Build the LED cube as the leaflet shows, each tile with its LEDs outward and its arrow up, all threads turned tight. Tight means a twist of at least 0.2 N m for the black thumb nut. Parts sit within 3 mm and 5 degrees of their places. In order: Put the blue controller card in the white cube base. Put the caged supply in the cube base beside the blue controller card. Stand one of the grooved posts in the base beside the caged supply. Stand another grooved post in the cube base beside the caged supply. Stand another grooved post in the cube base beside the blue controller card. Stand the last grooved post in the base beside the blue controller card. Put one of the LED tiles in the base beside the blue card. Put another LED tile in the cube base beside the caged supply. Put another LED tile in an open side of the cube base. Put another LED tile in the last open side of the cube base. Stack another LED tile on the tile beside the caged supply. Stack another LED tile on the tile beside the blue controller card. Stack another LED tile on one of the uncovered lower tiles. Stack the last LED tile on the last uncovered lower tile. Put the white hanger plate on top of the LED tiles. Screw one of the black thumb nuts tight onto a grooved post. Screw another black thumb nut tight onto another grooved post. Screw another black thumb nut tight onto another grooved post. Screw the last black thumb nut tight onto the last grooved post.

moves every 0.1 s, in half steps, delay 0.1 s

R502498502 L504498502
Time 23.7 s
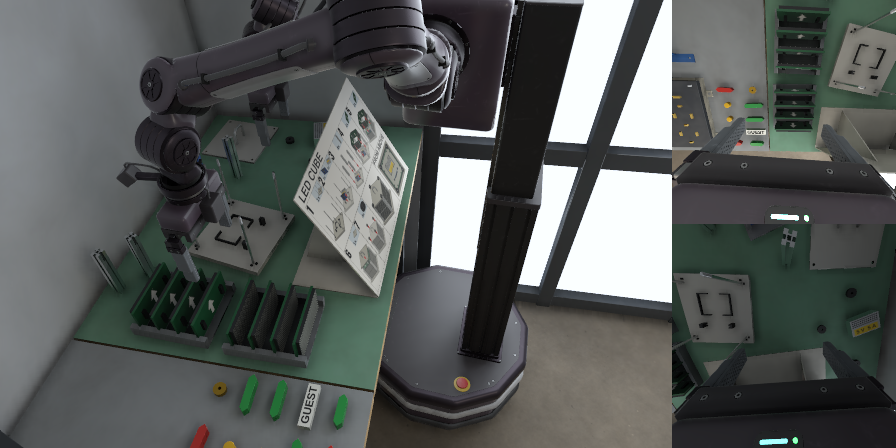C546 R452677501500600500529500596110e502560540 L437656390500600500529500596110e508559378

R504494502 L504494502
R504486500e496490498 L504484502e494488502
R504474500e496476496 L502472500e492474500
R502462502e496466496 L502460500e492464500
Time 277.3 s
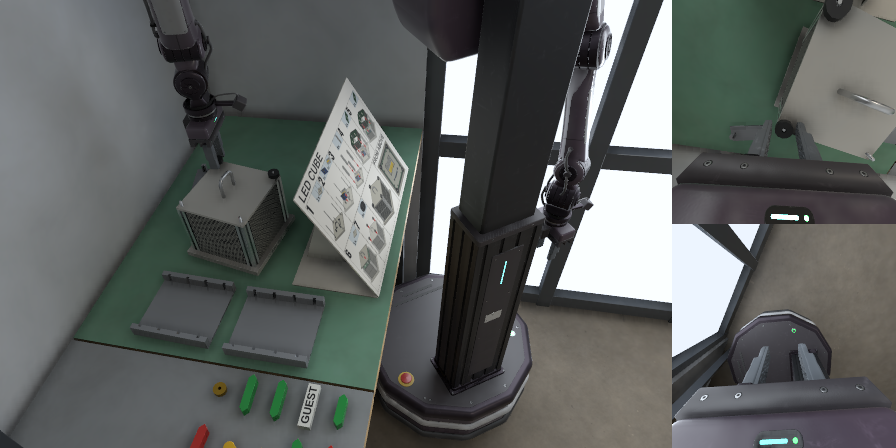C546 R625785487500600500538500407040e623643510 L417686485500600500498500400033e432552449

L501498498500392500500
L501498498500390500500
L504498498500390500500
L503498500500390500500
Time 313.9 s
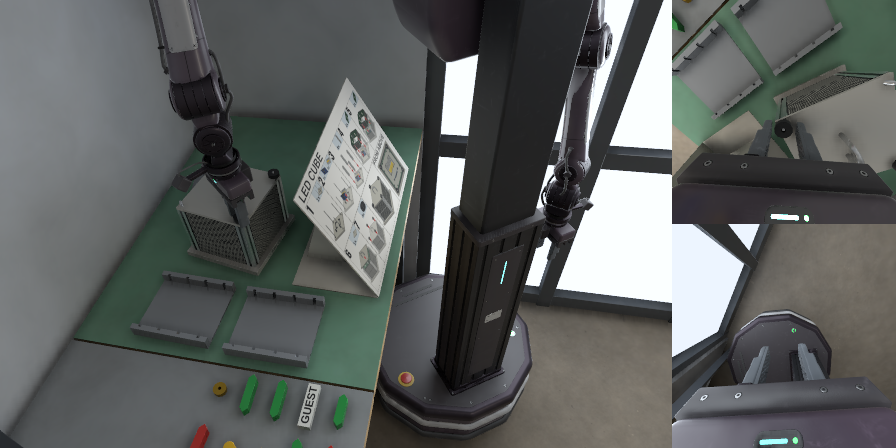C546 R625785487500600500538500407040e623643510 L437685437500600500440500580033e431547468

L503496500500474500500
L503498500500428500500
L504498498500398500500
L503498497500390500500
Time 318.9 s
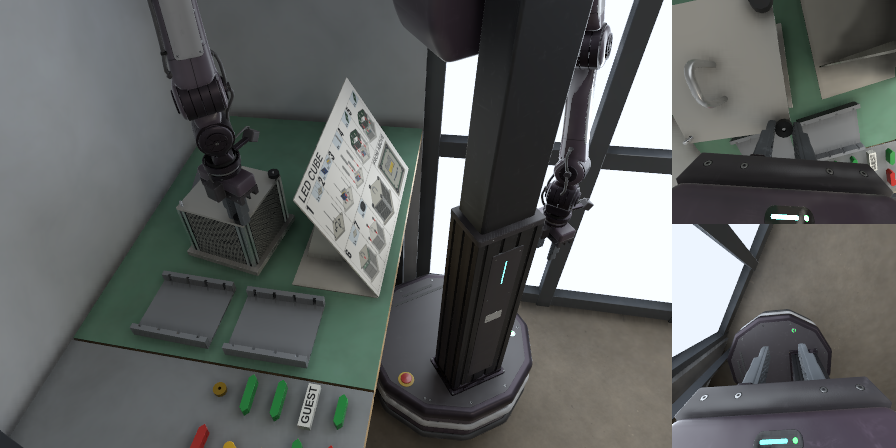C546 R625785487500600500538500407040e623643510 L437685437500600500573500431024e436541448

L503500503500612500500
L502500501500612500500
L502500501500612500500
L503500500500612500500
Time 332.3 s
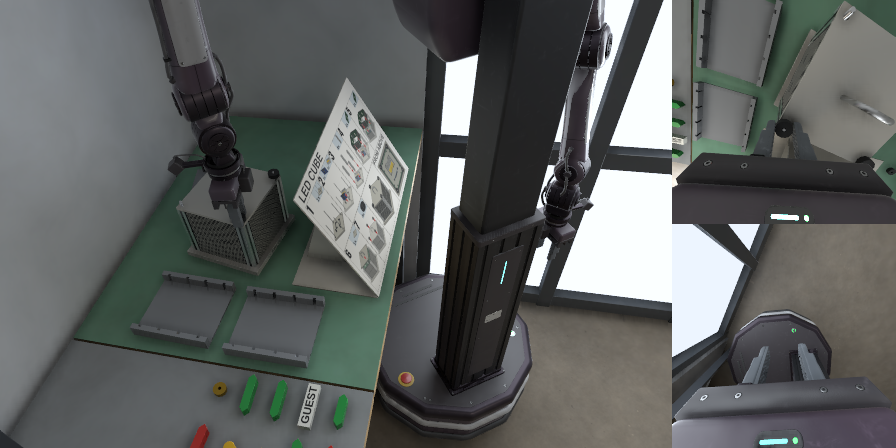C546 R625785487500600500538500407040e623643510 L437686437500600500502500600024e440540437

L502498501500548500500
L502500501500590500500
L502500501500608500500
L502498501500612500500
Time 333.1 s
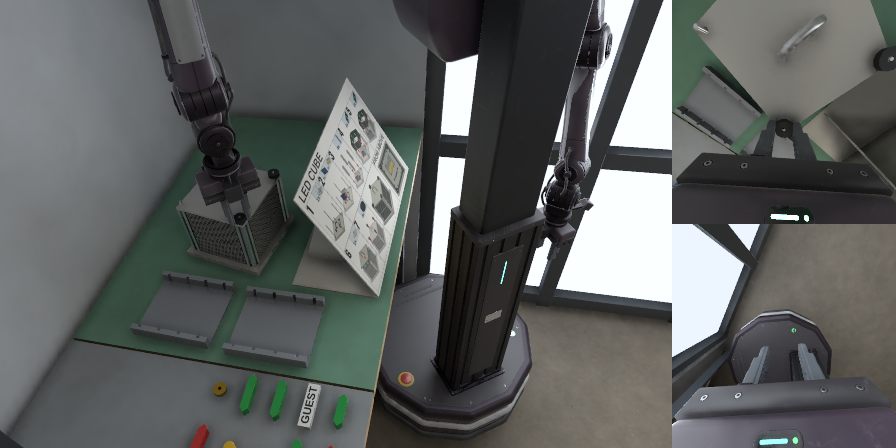C546 R625785487500600500538500407040e623643510 L437686437500600500595500532024e437541442

L502500501500612500500
L503498500500612500500
L503498500500612500500
L503498500500612500500
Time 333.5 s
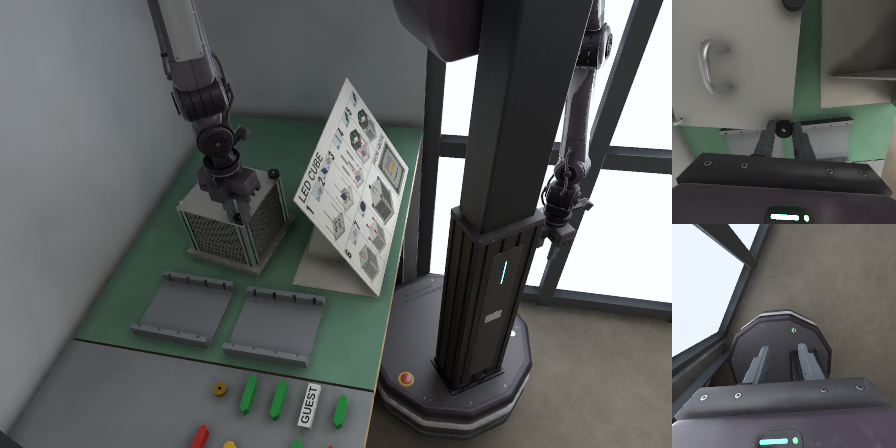C546 R625785487500600500538500407040e623643510 L437686437500600500586500449023e436541447

L502498501500612500500
L502500501500612500500
L502500501500612500500
L502500501500612500500
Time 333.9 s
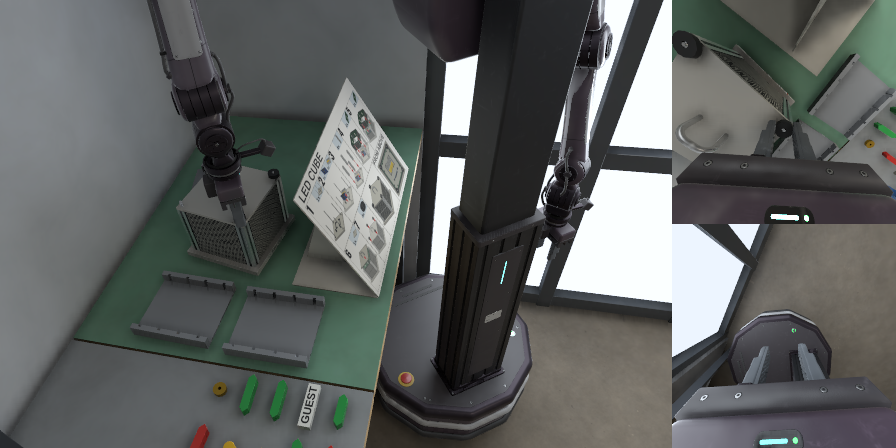C546 R625785487500600500538500407040e623643510 L437686437500600500517500401023e434542451

L502498501500612500500
L502498501500614500500
L502498501500612500500
L502498501500612500500e494510526
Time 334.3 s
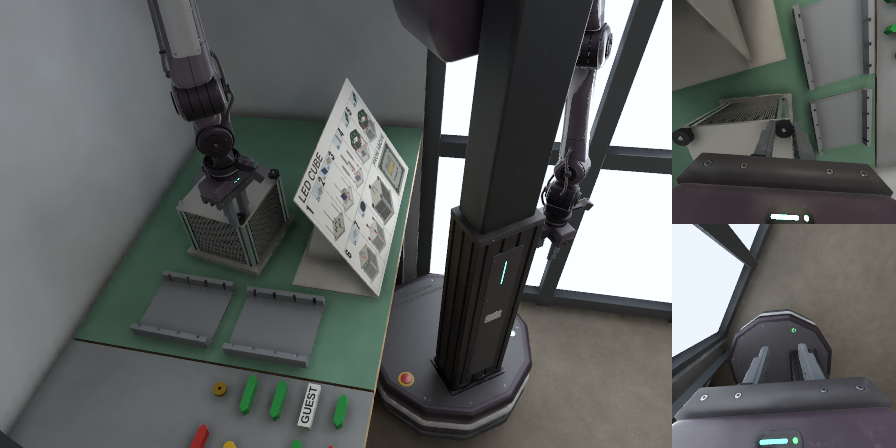C546 R625785487500600500538500407040e623643510 L437686437500600500436500423023e433543455

L502498501500612500500
L502498501500612500500
L502498501502612501500
L503498503502612501500
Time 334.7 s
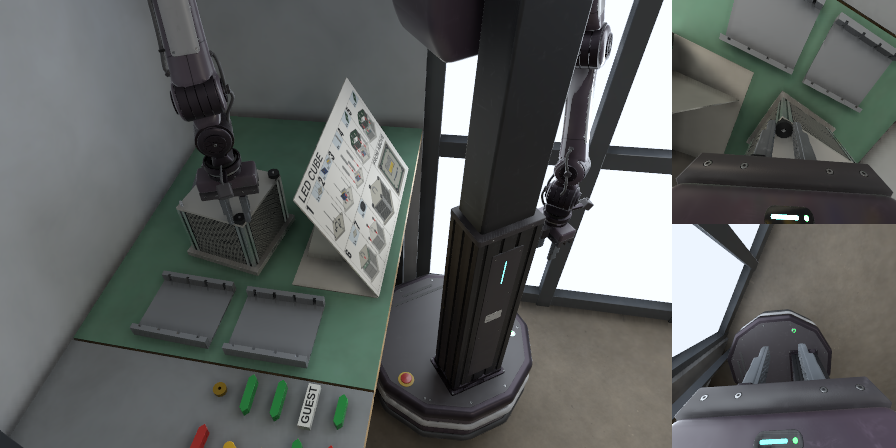C546 R625785487500600500538500407040e624643511 L437686437500600500400500498023e432545461

L503498503500612500500
L503498503500606500500
L503498503500564500500
L503498503500522500500
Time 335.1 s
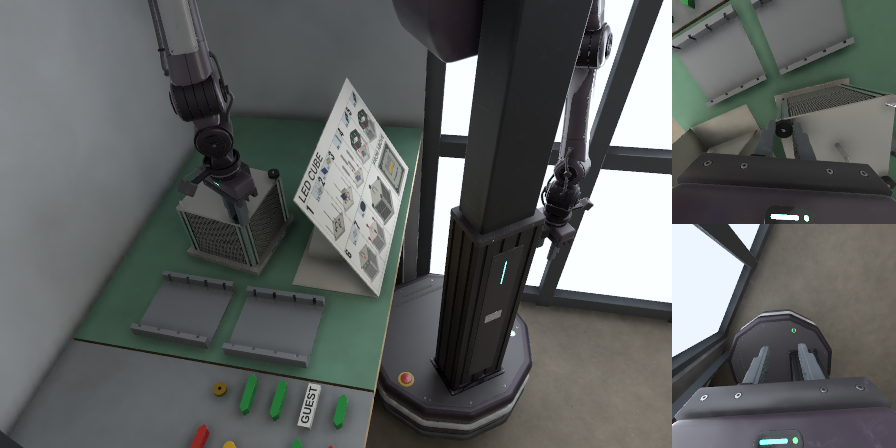C546 R625785487500600500538500407040e624643511 L437686437500600500432500574023e431547465

Le499504504
hold
hold
L503498503500498500510
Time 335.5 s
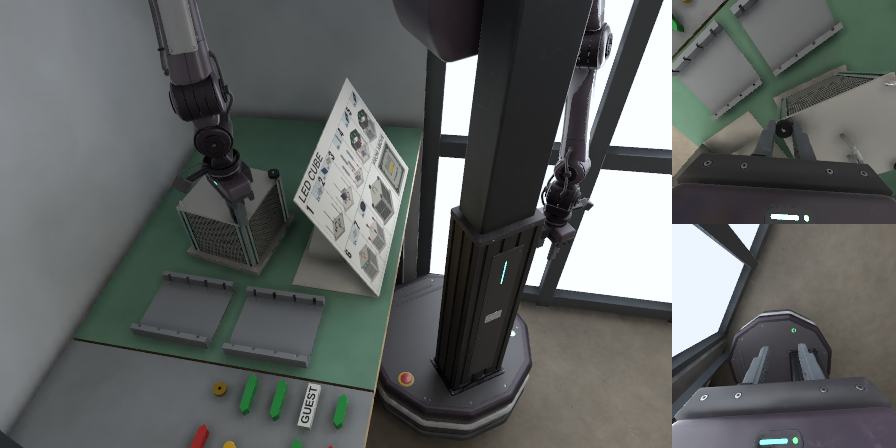C546 R625785487500600500538500407040e623643510 L437686437500600500440500580023e431547466

hold
hold
hold
L503498497500492500500
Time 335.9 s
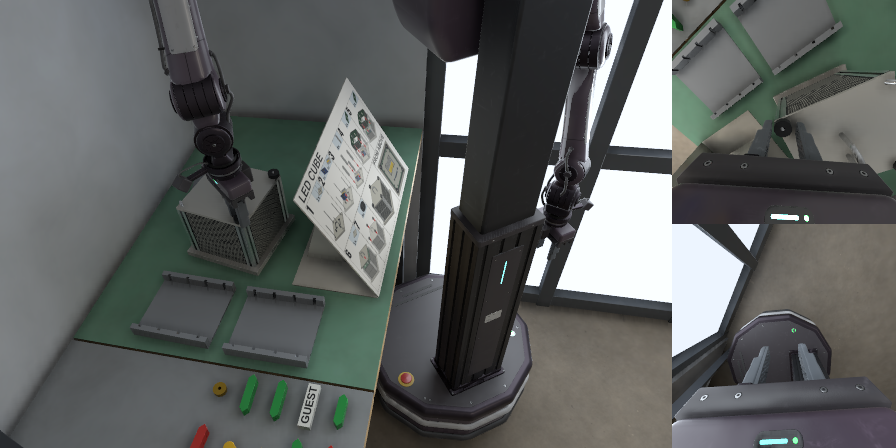C546 R625785487500600500538500407040e623643510 L437686437500600500440500580033e431547467

L503500497500454500500
L503500497502414501500
L503498497500398500500
L503498500500396500500
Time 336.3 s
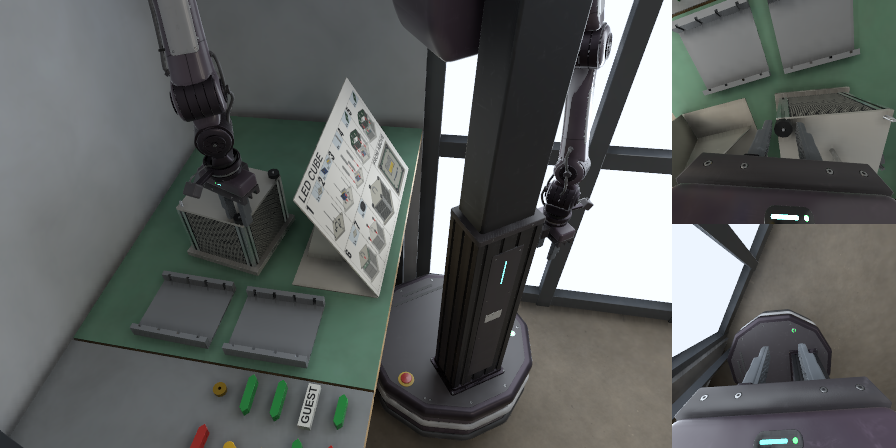C546 R625785487500600500538500407040e623643510 L437686437500600500412500547033e431546464

L503498500499394502500
L503498500499394502500e504494483
L503500500500396500500
L503500500500396500500
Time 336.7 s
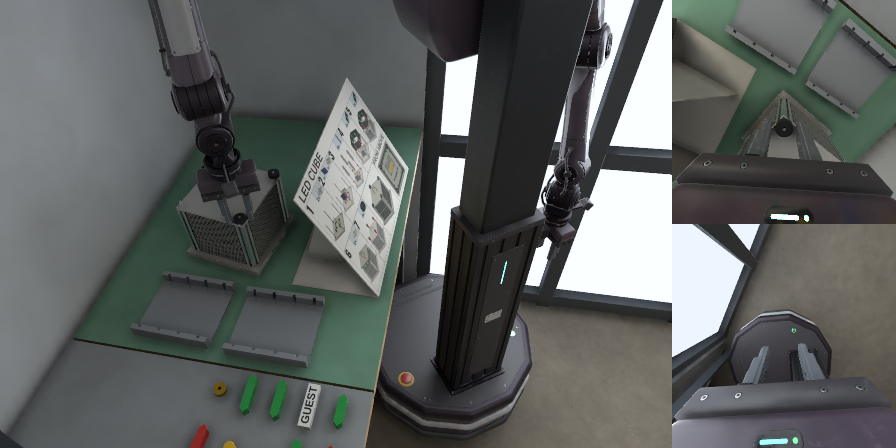C546 R625785487500600500538500407040e623643510 L437686437500600500405500468033e432544459

L501498498500396500500
L501498498500394500500
L503498500499394502500
L502498501499396502500
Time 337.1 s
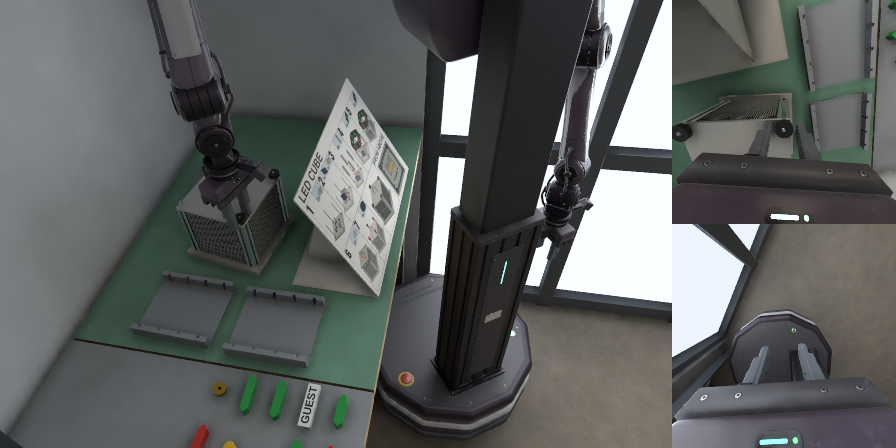C546 R625785487500600500538500407040e623643510 L437686437500600500458500409033e433543454

L503498500500396500500
L503498500500394500500e504498485
L503500500500396500500
L503500500500396500500
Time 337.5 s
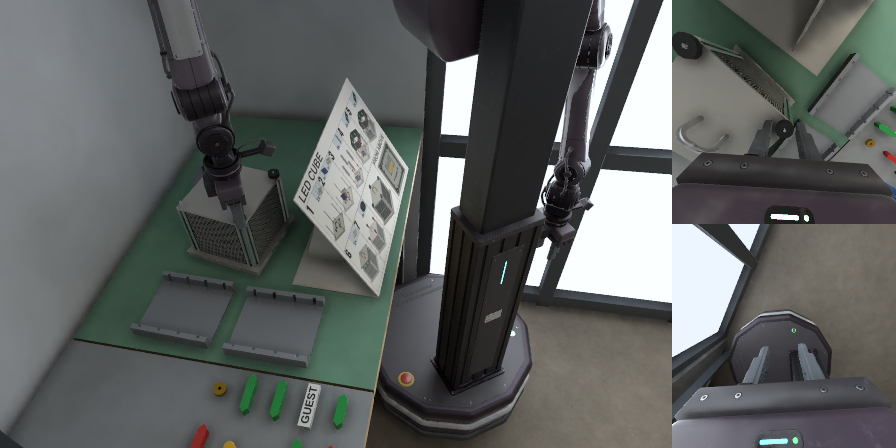C546 R625785487500600500538500407040e623643510 L437686437500600500536500407033e434542450

L502498501500394500500
L501498498500394500500
L501498498500396500500
L503498500500396500500
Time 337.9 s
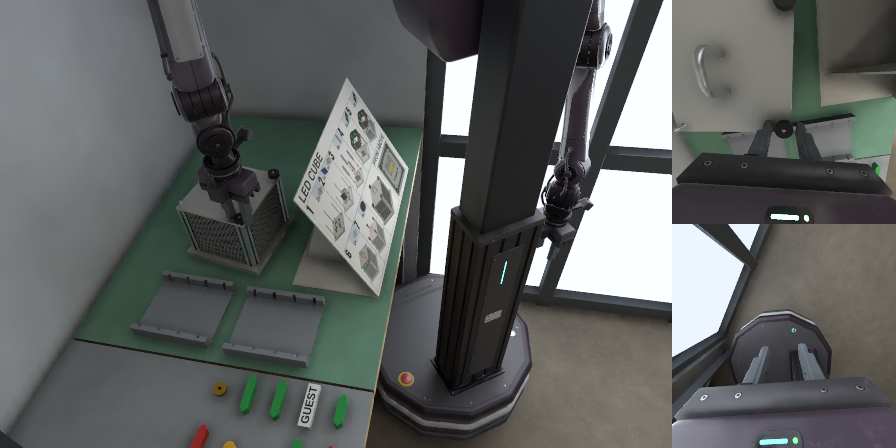C546 R625785487500600500538500407040e623643510 L437686437501600500593500462033e436541446

L503498500500394500500
L503498500498402499500
L502498501500440500500
hold
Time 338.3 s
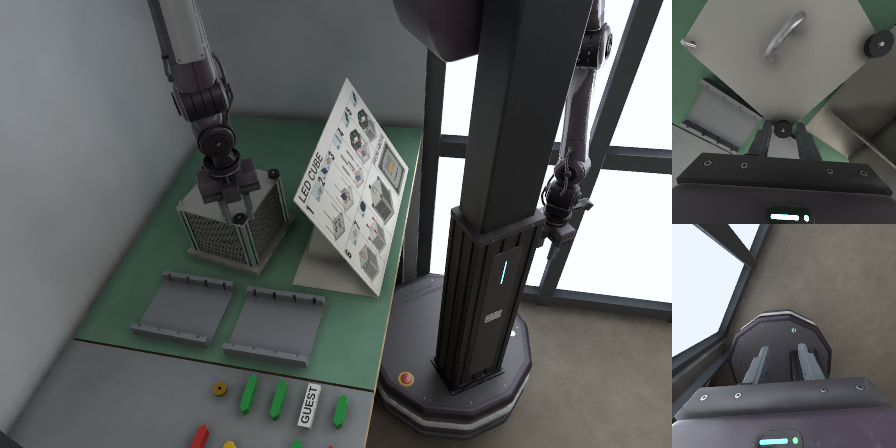C546 R625785487500600500538500407040e623643510 L437686437501600500594499534033e437541443

L502500501500498500500
hold
L503498500500500500467
hold
hold
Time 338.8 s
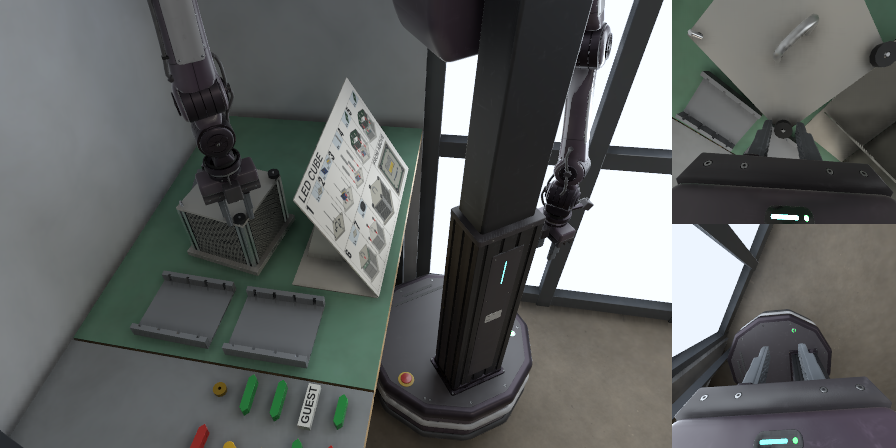C546 R625785487500600500538500407040e623643510 L437686437501600500593499538033e437541442

hold
hold
hold
L503500500500508500500
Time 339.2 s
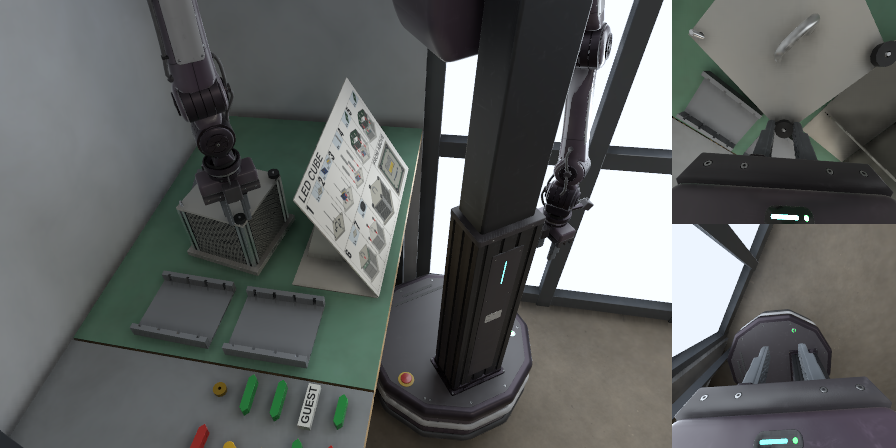C546 R625785487500600500538500407040e623643510 L437686437500600500593500538024e438541442

L503500500500548500500
L503500500500592500500
L503500500500610500500
L503500500500612500500
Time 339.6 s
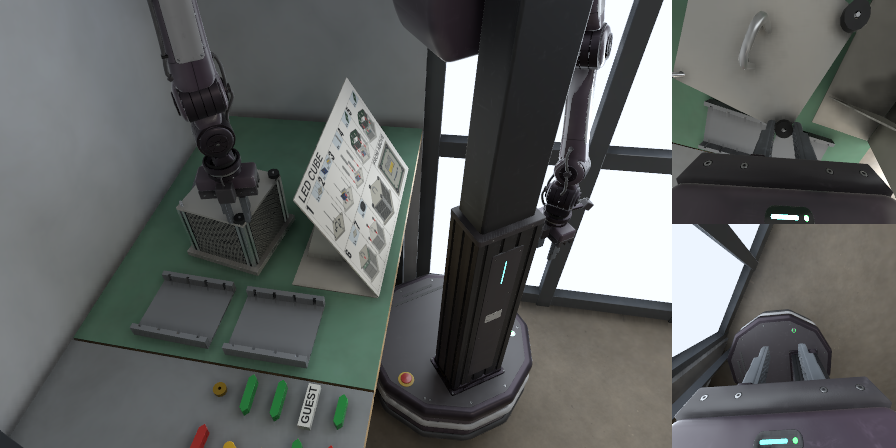C546 R625785487500600500538500407040e623643510 L437686437500600500600500491024e437541444

L503500500500612500500e491504523
L503500500500612500500
L502500501500614500500
L502500501502614501500
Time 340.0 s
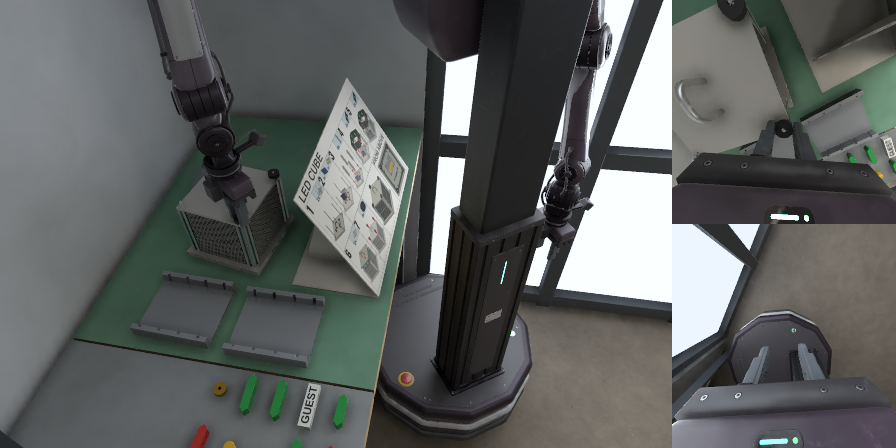C546 R625785487500600500538500407040e623643510 L437686437500600500558500418024e435542449

L502500501502612501500
L502500501502612501500
L502498501500612500500
L502498501500612500500
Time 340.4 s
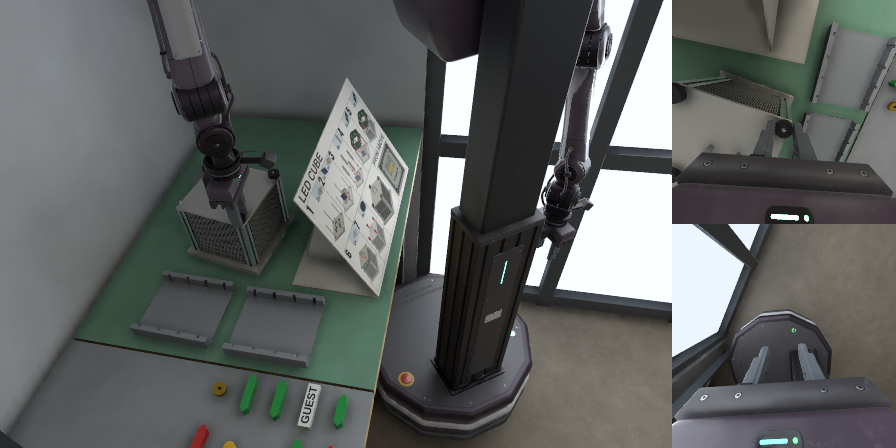C546 R625785487500600500538500407040e623643510 L437686437500600500475500403024e434542452

L502498501500614500500
L502498501502614501500e492510528
L502498501500614500500
L502498501500614500500
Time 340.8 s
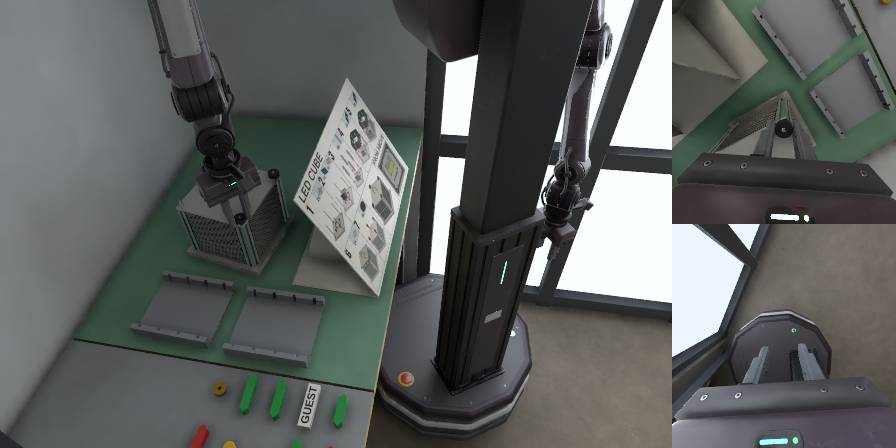C546 R625785487500600500538500407040e623643510 L437686437500600500410500456025e432544457

L502500501500614500500
L503500500500614500500
L503500500500616500500
L501500498500608500500
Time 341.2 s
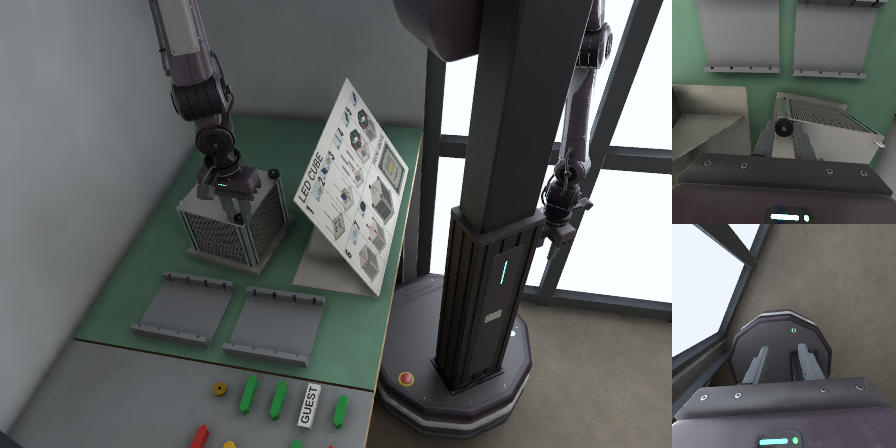C546 R625785487500600500538500407040e623643510 L437686437500600500408500540025e431546462

L501498498500566500500
L500498500500524500500
hold
hold
